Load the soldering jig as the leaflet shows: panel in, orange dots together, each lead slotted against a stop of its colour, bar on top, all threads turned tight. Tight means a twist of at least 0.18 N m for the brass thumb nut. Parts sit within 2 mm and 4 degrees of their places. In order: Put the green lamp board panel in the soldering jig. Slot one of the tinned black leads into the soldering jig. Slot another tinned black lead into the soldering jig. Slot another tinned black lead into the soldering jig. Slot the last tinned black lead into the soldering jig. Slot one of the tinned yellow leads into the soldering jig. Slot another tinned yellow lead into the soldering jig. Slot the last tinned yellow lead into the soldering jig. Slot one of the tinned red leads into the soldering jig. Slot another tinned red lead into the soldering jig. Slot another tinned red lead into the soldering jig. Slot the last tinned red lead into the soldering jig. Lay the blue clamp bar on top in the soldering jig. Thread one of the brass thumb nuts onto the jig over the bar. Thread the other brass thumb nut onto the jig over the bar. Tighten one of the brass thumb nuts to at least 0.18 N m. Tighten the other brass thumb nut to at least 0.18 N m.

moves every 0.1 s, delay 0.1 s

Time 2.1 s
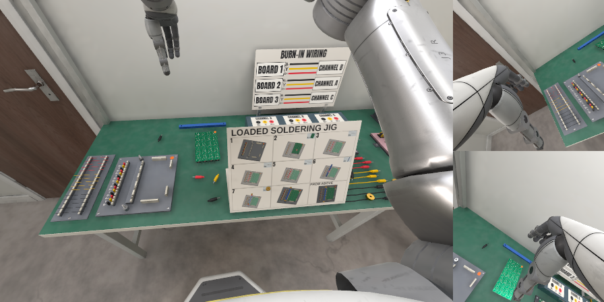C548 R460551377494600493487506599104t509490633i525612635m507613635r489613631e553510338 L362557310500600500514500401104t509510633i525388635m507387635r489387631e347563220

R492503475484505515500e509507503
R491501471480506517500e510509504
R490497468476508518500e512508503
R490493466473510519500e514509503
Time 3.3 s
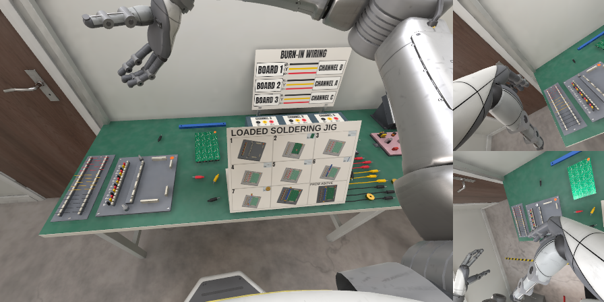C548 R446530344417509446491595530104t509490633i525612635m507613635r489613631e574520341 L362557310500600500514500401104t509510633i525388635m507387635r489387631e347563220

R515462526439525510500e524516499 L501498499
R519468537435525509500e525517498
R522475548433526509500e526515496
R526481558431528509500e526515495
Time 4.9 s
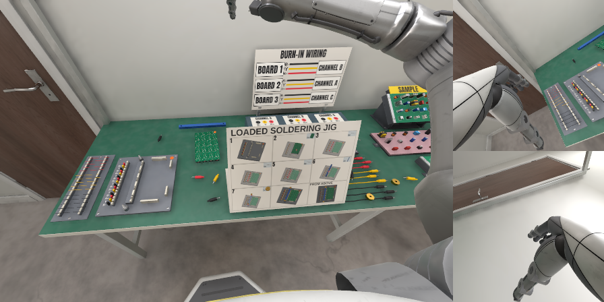C548 R495526408478571567415452523104t509490633i525612635m506613635r489613631e603531333 L361557310500600500514500401104t509510633i525388635m507387635r489387631e347563220

R541529488469526503500e508502496
R538527485472525502500e507501496
R535523484475523501500e505501497
R532519483478522500500e504502498
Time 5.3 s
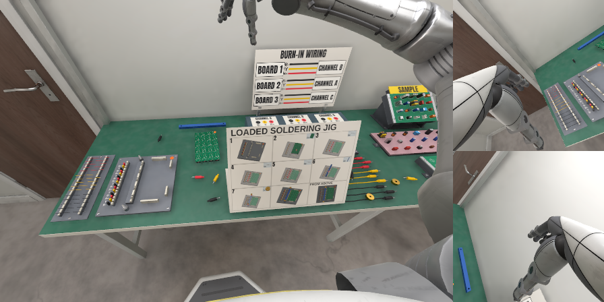C548 R511540402492593535435469569104t509490633i525612635m506613635r489613631e607532331 L361557310500600500514500401104t509510633i525388635m507387635r489387631e347563220

R529515483482519499500e502501499
R525513485485517499500e503500498
R521509487488514499500e502501499
R517506489491511498500e502501499
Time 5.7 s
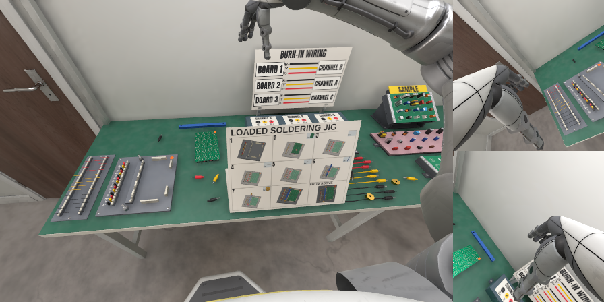C548 R523547395498599510457490590104t509490633i525612635m506613635r489613631e610532329 L361557310500600500514500401104t509510633i525388635m507387635r489387631e347563220

R513505491494508498500e500501500
R508503494496505499500
R504500497
hold
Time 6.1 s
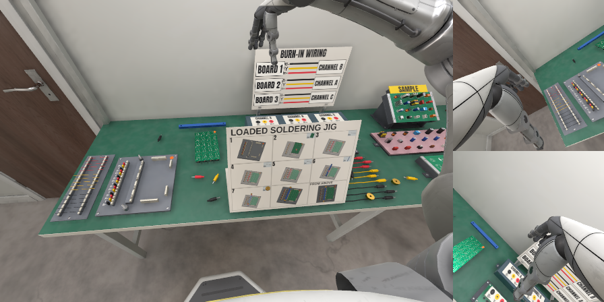C548 R528550391500600500468500595104t509490633i525612635m507613635r489613631e611532329 L361556310500600500514500401104t509510633i525388635m507387635r489387631e347563220

hold
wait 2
R502499498
R503498497
hold
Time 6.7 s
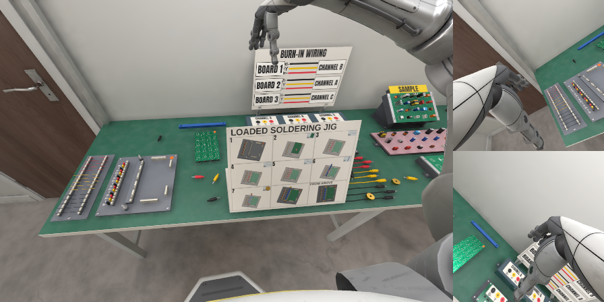C548 R528550391500600500468500595104t509490633i525612635m507613635r489613631e611532329 L361556310500600500514500401104t509510633i525388635m507387635r489387631e347563220

hold
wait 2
Lt499505498i500494497m500497498r500499500
Lt498514494i500484492m500489494r500493496
Lt497523487i500477485m500478486r500484490
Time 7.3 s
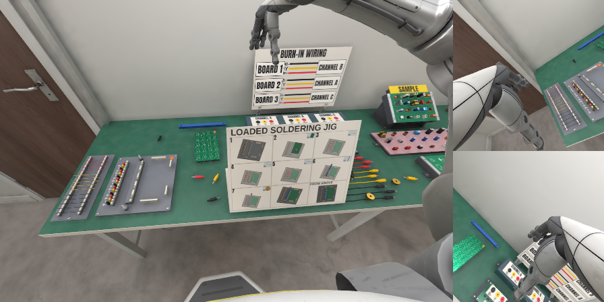C548 R528549391500600500468500595104t509490633i525612635m507613635r489613631e611532328 L361556310500600500514500401104t508513632i525384633m507386634r489386631e347563220

Lt498523484i500478481m500478483r500476483
Lt499515488i500487487m500482484r500478482
Li500492491r500488488
Lr500494494
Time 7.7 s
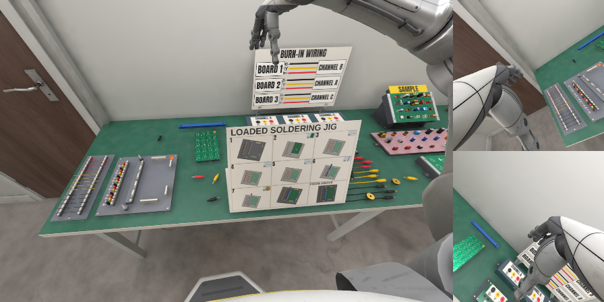C548 R528549391500600500468500595104t509490633i525612635m506613635r489613631e611532328 L361556310500600500514500401104t506536618i525361615m507362617r489362615e347563220

hold
L503500500t500499500i500503503m500502502r500502502
L510504504500503500500t501495503i500507507m500506506r500507506
L518509510500507500500t501492507i500510509m500509509r500510509
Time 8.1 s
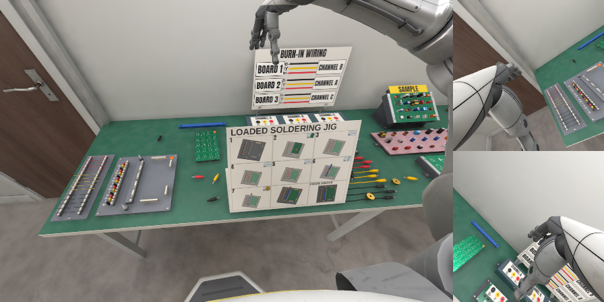C548 R528549391500600500468500595104t509490633i525612635m507613635r489613631e611532328 L361556310500600500514500401104t506539615i525358612m507358613r489357609e347563220

L529516518501511500500t501490509i500511509m500511509r500511509
L536521523501513499500t500497504i500505504m500505504r500505504
L541524526501515499500t500497503i500504504m500505504r500504503
L542524527501516499500t500497502i500501500m500501500
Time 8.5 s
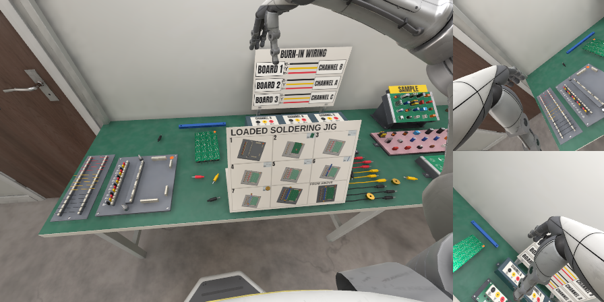C548 R528549391500600500469500595104t509490633i525612635m507613635r489613631e611532329 L371563317500600500501500400104t507529624i525370623m507369623r489369619e346562223

L543525527501516499500t499489506i500506503m500504501
L543525527501515498500t500499501i500501501m500501501e500503528
L543525527502516498500t499498501i500501501m500501501e503513537
L544525527502516498500t500503498i500503504m500505505r500505504e505521541
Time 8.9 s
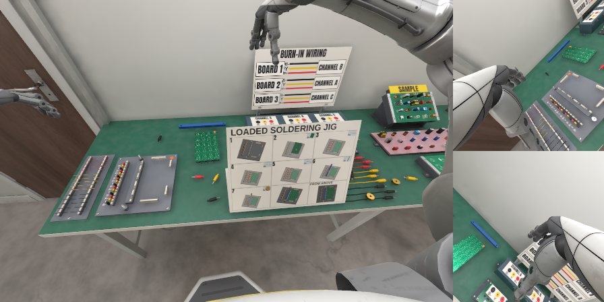C548 R528549391500600500469500595104t509490633i525612635m507613635r489613631e611532328 L388574328501600499479499402104t507523628i525374625m507372624r489371621e346560232

L544525528502516499500t500500499i500501501m500501502r500502502e508525545
R501499499 L544525528501516499500t500502498i500498498m500498499r500499499e512527548
L544525528501516498500i500497497e515531546
L543525527502516498500e519531545
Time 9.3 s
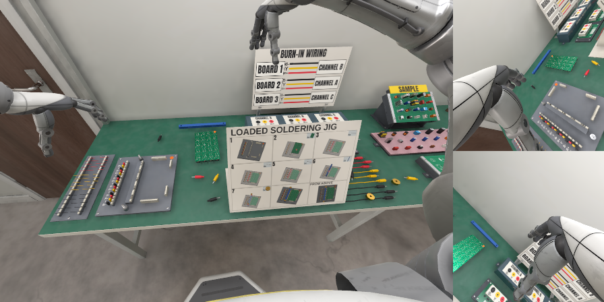C549 R528549390500600500469500595104t509490633i525612635m507613635r489613631e611532328 L405584340502600499458500409104t507525626i525374626m507373627r489373623e349569249

L543525527502516499500
L543526527501516499500
L543525528501516499500
L543525528501516499500
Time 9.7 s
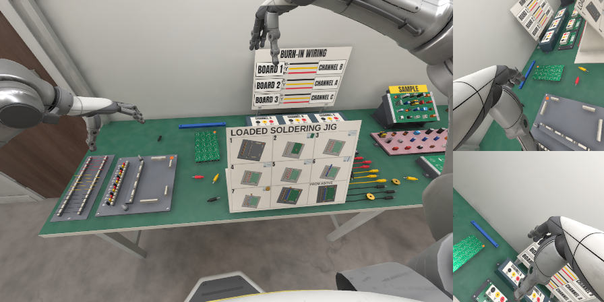C549 R528550390500600500469500595104t509490633i525612635m507613635r489613631e611532328 L422595351503600499438502421104t507525626i525372625m507371625r489371621e357580267

L543525528502516499500
L543526527501516498500
L543526527501516498500
L543525527501516499500
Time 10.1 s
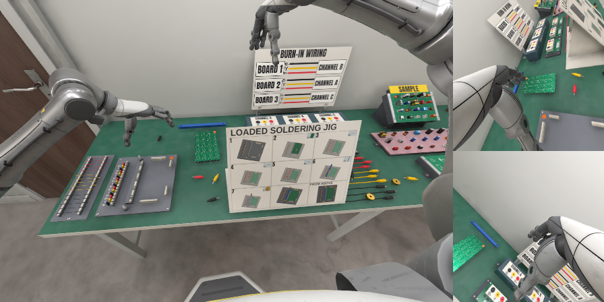C549 R528550390500600500469500595104t509490633i525612635m507613635r489613631e611532328 L441607364505600498420503439104t507525626i525372625m507371625r489371621e372589286

L543525528502516499500
L543525528502515499500
L543526528502515499500
L542525527501516499500
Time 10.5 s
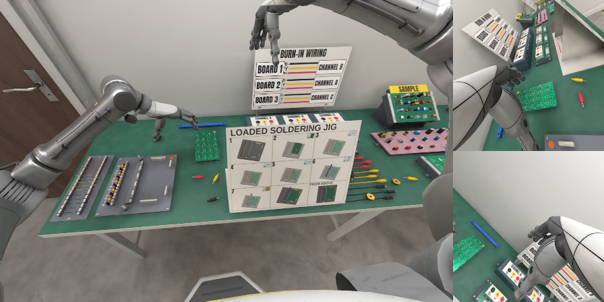C549 R528550390500600500469500595104t509490633i525612635m507613635r489613631e611532328 L456617374506600498410505456104t507525626i525372625m507371625r489371621e383591297

L542525527501516499500
L541525526501515499500
L537524523502513499500
L529523518502511499500
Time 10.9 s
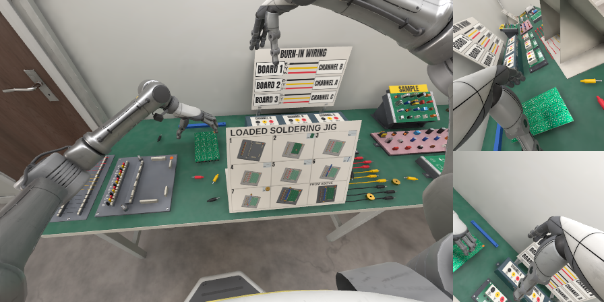C549 R528550390500600500469500595104t509490633i525612635m507613635r489613631e611532328 L473628385507600497403506477104t507525626i525372625m507371625r489371621e402592309

L517522510
L506519503501502500500
L500512499
hold
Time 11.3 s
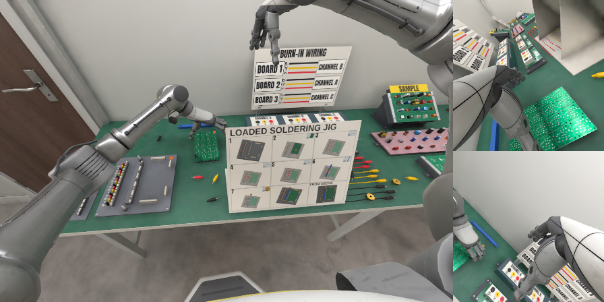C549 R528550390500600500469500595104t509490633i525612635m507613635r489613631e610532327 L481637390507600497401507487104t507525626i525372625m507371625r489371621e413592314

hold
hold
hold
hold
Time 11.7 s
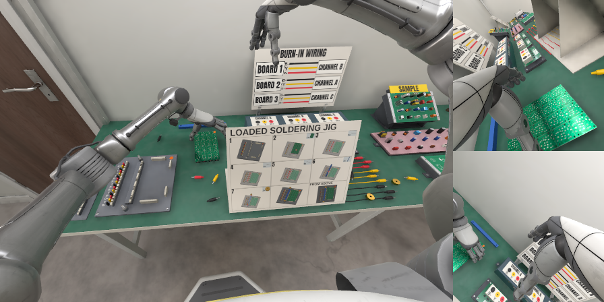C549 R528550390500600500468500595104t509490633i525612635m507613635r489613631e611532328 L481638391507600498401507487104t507525626i525372625m507371625r489371621e413593314

L499498498
L498497498
hold
hold
hold
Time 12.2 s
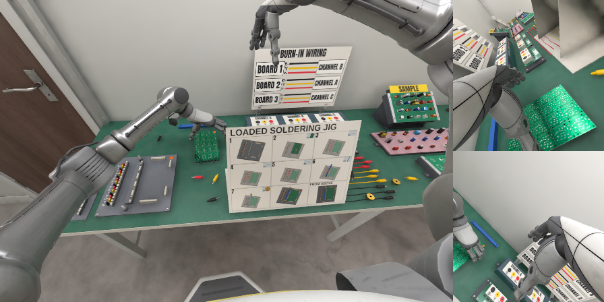C549 R528550390500600500468500595104t509490633i525612635m507613635r489613631e611532328 L481638390507600498401507487104t507525626i525372625m507371625r489371621e413593314

L498509499
L497519500
L496524500
L497522499
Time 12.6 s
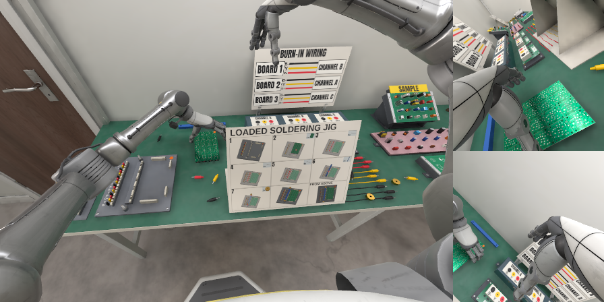C549 R528550390500600500468500595104t509490633i525612635m507613635r489613631e611532328 L480643391507600497401507487104t507525626i525372625m507371625r489371621e414594313

L498519498
L499516498
L500509499
hold
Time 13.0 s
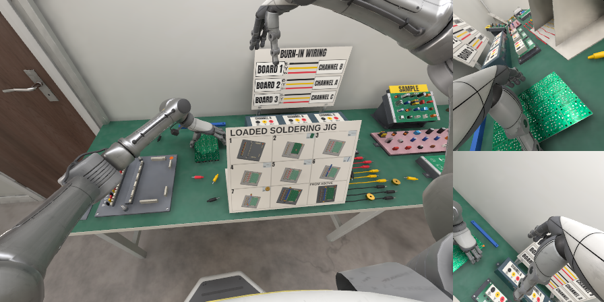C549 R528550390500600500468500595104t509490633i525612635m507613635r489613631e611532328 L480651391507600497401507487104t507525626i525372625m507371625r489371621e416597312

hold
Lt500498500i500501501m500502501r500501501
Lt501495502i500505504m500505504r500504503
L499499499500500499500t501495502m500505504r500504504
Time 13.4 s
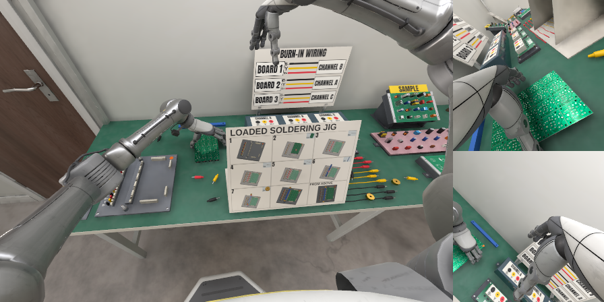C549 R528550390500600500468500595104t509490633i525612635m506613635r489613631e611532328 L480651391507600498401506487104t507523626i525372625m507372626r489372622e416597312

Lt501495503i500506504m500505504r500505503
Lt501495502i500506504m500506504r500505503
Lt501496501i500506503m500506503r500506503
Li500506503m500506503r500504503
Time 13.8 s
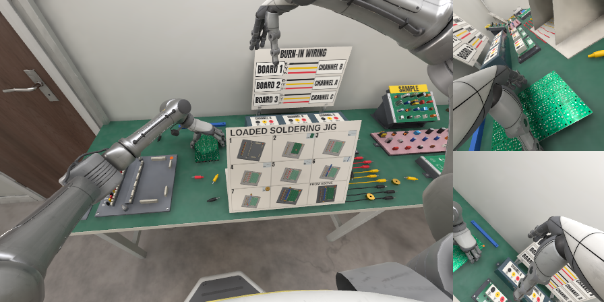C549 R528550390500600500468500595104t509490633i525612635m507613635r489613631e611532328 L480651391507600497401506487104t507522627i525380631m507380631r489378626e416597313

Lt501495502i500506503m500506503r500504503
L501500498t501495503m500505503r500504503
Li500504502m500505501r500505503
Lt500497501i500504502m500505501r500506502
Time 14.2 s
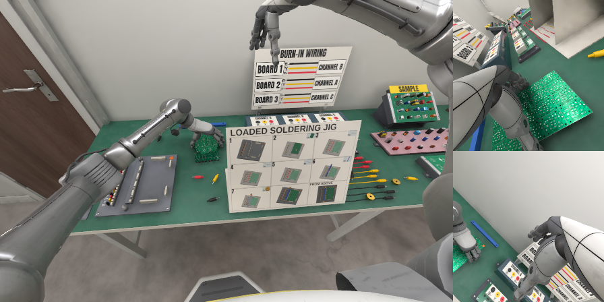C549 R528550390500600500468500595104t509490633i525612635m507613635r489613631e611532328 L480651391507600498401506487104t507521628i525387634m506387635r489384630e416597313

Lt500498500m500505500r500506501
Lt501494502i500504500m500506500r500505500
Lt501492504i500503500r500505500
Lt500497500i500500499m500506500r500505500
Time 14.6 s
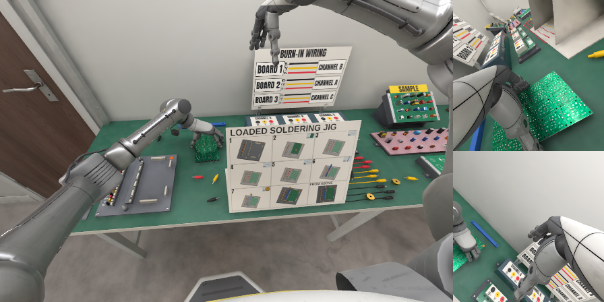C549 R528550390500600500468500595104t509490633i525612635m507613635r489613631e611532328 L480651391507600498401506487104t508521628i524394637m506392635r489391631e416597313

Lt501496501i500494498m500506500r500505500
Lm500506500r500505500
Lt500498501m500506501r500505500
Lm500506501r500501500
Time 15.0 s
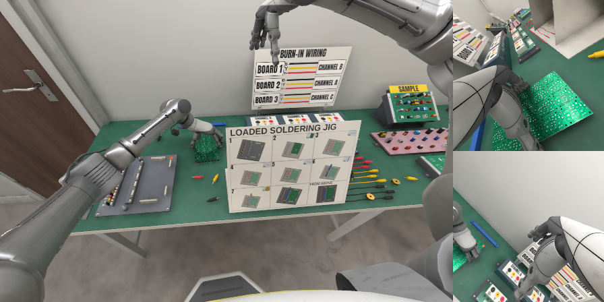C549 R528550390500600500468500595104t509490633i525612635m507613635r489613631e611532328 L480651391507600498401507487104t508520628i524393636m506397635r489397631e416597313

hold
Lr500499500
Lt500493502i501497499m500501500r500501500
Lt500489503i501499500m500502500
Lt500485504i500502500m500504500r500502500
Lt500487504m500505500
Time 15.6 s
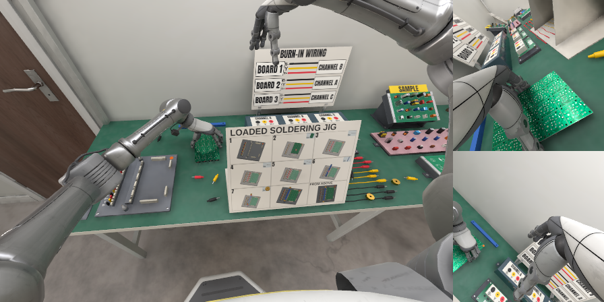C549 R528550390500600500468500595104t509490633i525612635m507613635r489613631e611532328 L480650391507600498401506487104t508519628i525393637m506397635r489397631e416597313

Lt500488503i500502500m500506500r500503501
Lt499489503i500502501m500507500r500504501
Lt499490502
Lt499490502r500504500
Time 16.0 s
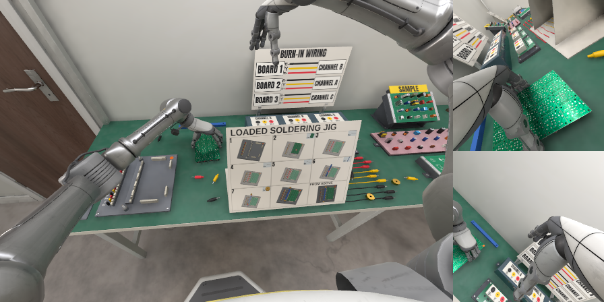C549 R528550390500600500468500595104t509490633i525612635m507613635r489613631e611532328 L480650391506600498401506487104t508517630i525393637m506397635r489396631e416597313

R498500499500499500500 L501500498t499490502
R492506500500495500500 L501492498t499490502
R484515501500489500500 L500481497t499490502
R474525501500481500500 L496466492500500500500t498491501r500505501
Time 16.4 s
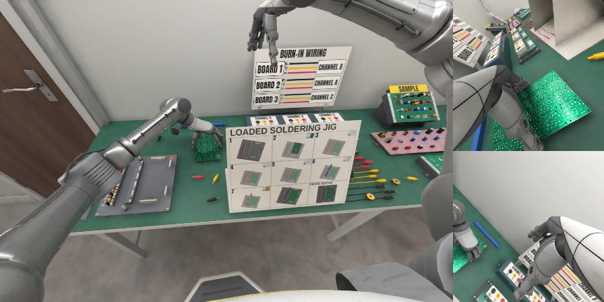C549 R526551390500600500464500593104t509490633i525612635m507613635r489613631e610533328 L480649391507600497401506487104t508515630i525393636m506396635r489395631e416597313

R465533500500475500500 L491458483500500502500t498492501i500504501
R460537500500472500500 L484465469499500505500t498493501
R458539501500470500500 L479479458498499509500t497493501r500505501
R458540502500470501500 L477491453498499511500t497493501
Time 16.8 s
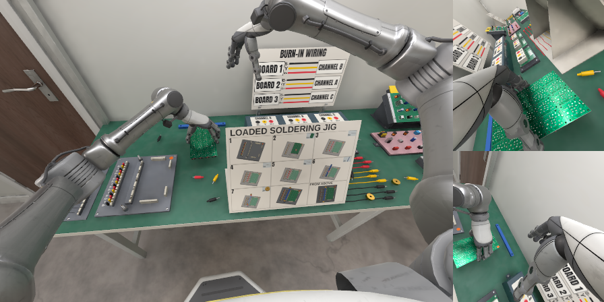C549 R513565391501600499434501575104t509490633i525612635m507613635r489613631e605541332 L476635382502600497401501487104t508515630i525392636m506396635r489395631e406594310

R459540502500470501500 L478496454498500510500t497493501
R459541502500470501500 L482499462498500508500t497493501r500504501
R459540502500470501500 L488499473498500505500t497493501
R459541502500470501500 L493499486498500503500t497493501
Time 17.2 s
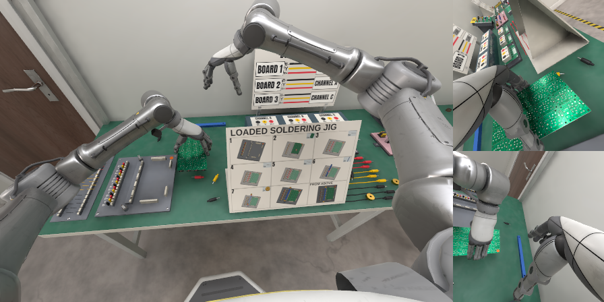C549 R494584393500600499406501535104t509490633i525612635m507613635r489613631e590554340 L467634365488599496402488486104t508515630i525392636m506396635r489394631e392595302

R460540503501470501500 L497499495t497493501
R460539503501470501500 Lt497493501i500505501
R460538502501471500500 Lt497493501i500506501
R461537502501472500500 Lt496494501i499507502m500504500
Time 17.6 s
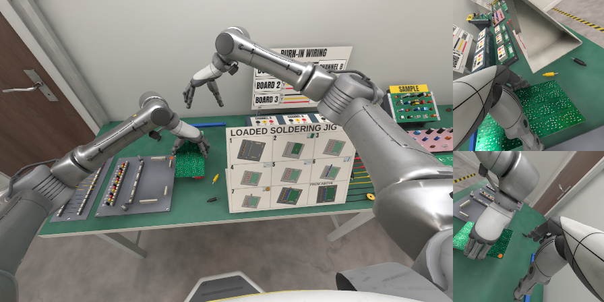C549 R479599394500600499400500499104t509490633i525612635m507613635r489613631e575560343 L466634364487599494402486486102t508514631i525392636m506399635r489397632e392595301

R463535501501473500500 Lt496494501
R471528501501478500500 Lt496494500i499508502
R480518500501485500500 Lt497494500
R491509499501492500500 Lt496494500
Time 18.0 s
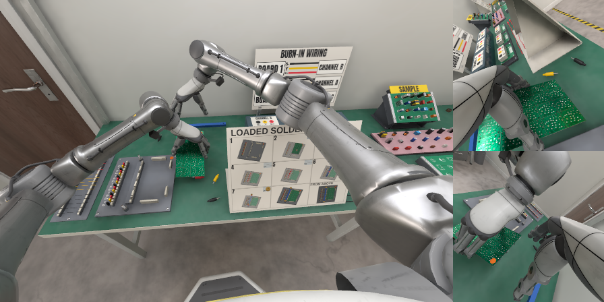C549 R466612395500600499406500465104t509490633i525612635m507613635r489613631e549564344 L466634364487599494402487486101t508513631i525392636m506400635r489397632e392595301

Lt496494501
Lt496494501
Lt496494501m501503500
L501499499t496494501r501501500
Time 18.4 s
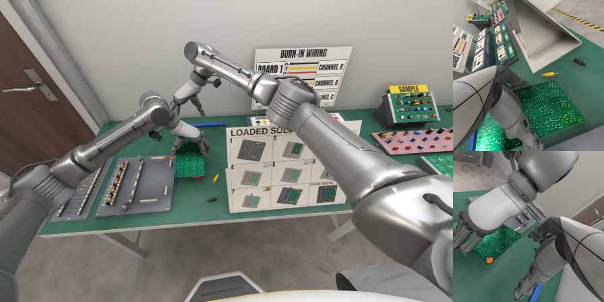C549 R464614396500600499408500460104t509490633i525612635m506613635r489613631e542564343 L466633364487599494402487486101t508514631i525392636m506400635r489397632e392595301

Lt496494501
Lt496494500
L502499499t497494500
Lt497494500
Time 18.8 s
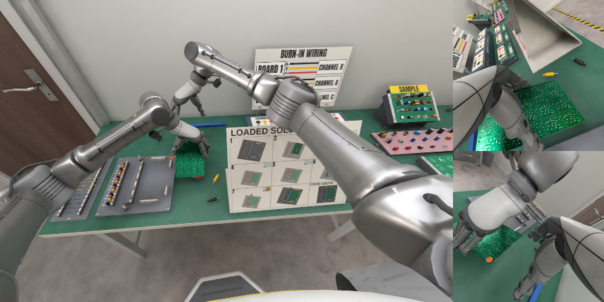C549 R464614396500600499408500460104t509490633i525612635m507613635r489613631e543564343 L466634364487599494402487486101t508514631i525392636m507399635r490397632e392595301

Lt497494501
Lt497494501
Lt497494501
Lt497494501 B499503499
Lt497494501 B495513497
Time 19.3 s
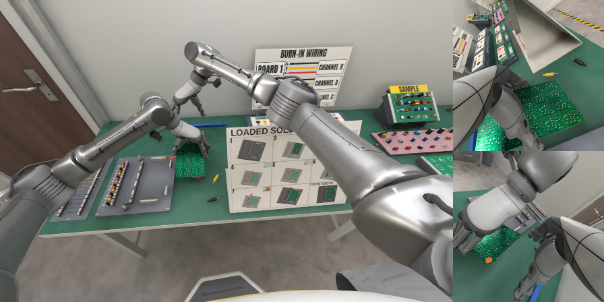C549 R464614396500600499408500460104t509490633i525612635m507613635r489613631e542564343 L467634364487599494402486486101t508514631i525392636m507399635r490397632e392595301

Lt497494501r499501500 B490527495
R498498496500500500500 Lt497494501 B485540492
Lt497494501 B482550490
Lt497494501r500502500 B480557489
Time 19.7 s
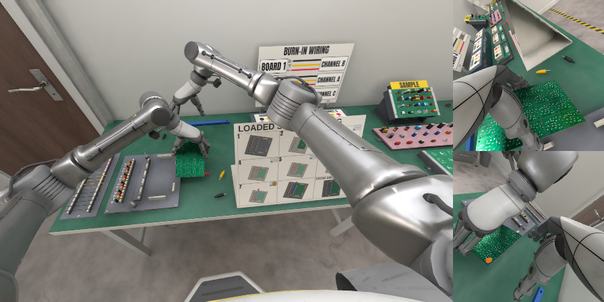C549 R463614395500600499408499460104t509490633i525612635m507613635r489613631e544564344 L466634363487599494402486486102t508514631i525392636m507399635r489398632e393595301

Lt497494500 B479559488
Lt497494500 B479557488
Lt497494501 B482551490
Lt497494501 B485542492
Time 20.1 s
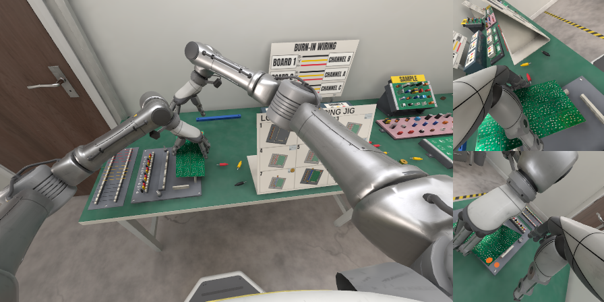C549 R464614396500600499408500460104t509490633i525612635m507613635r489613631e545564345 L467634364487599494402487486101t508513630i525392636m507399635r489398632e395595303

Lt497494501 B489530494
Lt497494501 B494515497
Lt497494501
Lt497494501
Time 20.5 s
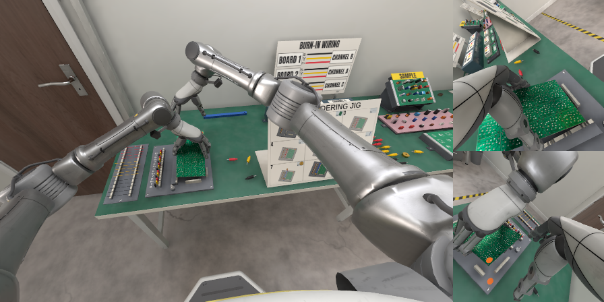C548 R465614396500600499408500460104t509490633i525612635m507613635r489613631e544564344 L468634364487599494402487486102t508514631i525392636m507399635r489398632e394595302

Lt497494500
Lt497494500
Lt497494501
Lt497494501
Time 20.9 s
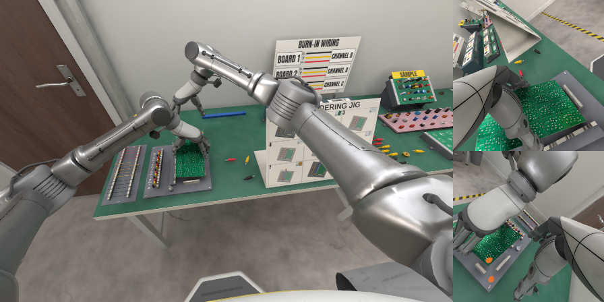C549 R464614395500600499408500460104t509490633i525612635m507613635r489613631e543564343 L467634364487599494402486486101t508513630i525392636m507399635r489398632e392595301

Lt497494501
Lt497494501
Lt497494501
Lt497494501
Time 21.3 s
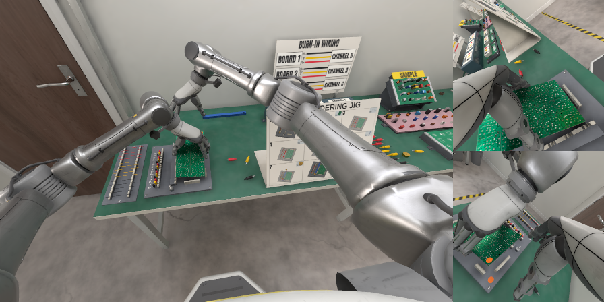C549 R464614396500600499408500460104t509490633i525612635m506613635r489613631e543564343 L467634364487599494402487486102t508514631i525392636m507399635r489398632e392595301

L500500499t497494500
L498506501t497494500
L498512502501500500500t497494501
L499514502t497494501
L500512500t497494501
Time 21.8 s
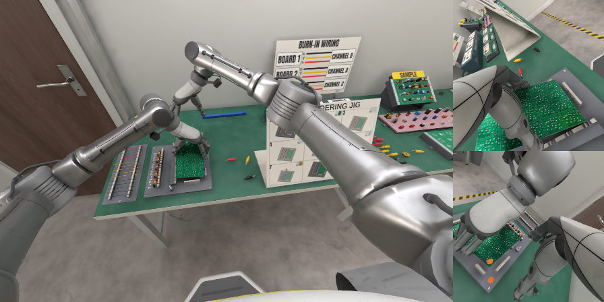C549 R464614396500600499408500460104t509490633i525612635m507613635r489613631e543564343 L466637365487599495402487486102t508514631i525392636m507399635r489398632e392597300

L500507499t497493501
Lt497494501
Lt497494501i498508502r501502500
Lt497494501
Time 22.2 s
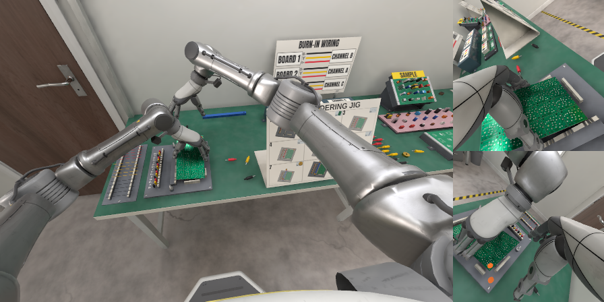C549 R464614396500600499408500460104t509490633i525612635m507613635r489613631e543564343 L466640365487599495402487486102t508514631i525392636m507399635r489398632e393598300

L501500499499500501500t497494501
L500502499495499500500t497493501i499508502
L499504500491498498500t497493501
L499505500490497498500t497493501
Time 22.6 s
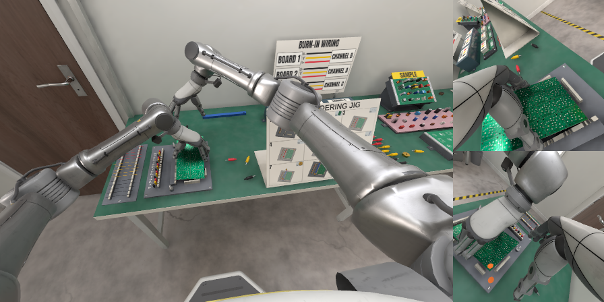C549 R464614396500600499408500460104t509490633i525612635m507613635r489613631e543564343 L465641365488599490402486486102t508514631i525392636m507400635r490399632e394597301

L499506500490497498500t497493500
L498505500490498498500t497493500r500502500
L498504500491498498500t497493501
L500502499494499499500t497494501
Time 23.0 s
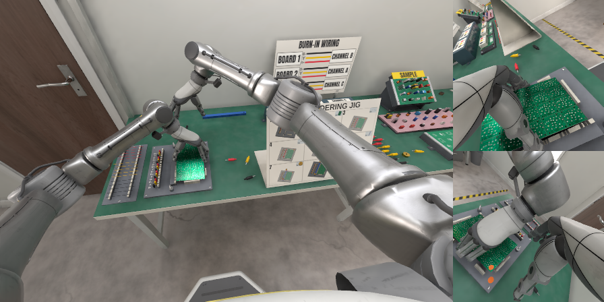C549 R464614396500600499408500460104t509490633i525612635m507613635r489613631e543564343 L465643364491597477402488484102t508514631i525392636m507399635r490399631e396597303

L501500499t497494501
Lt497493501
Lt497493501
Lt497493501
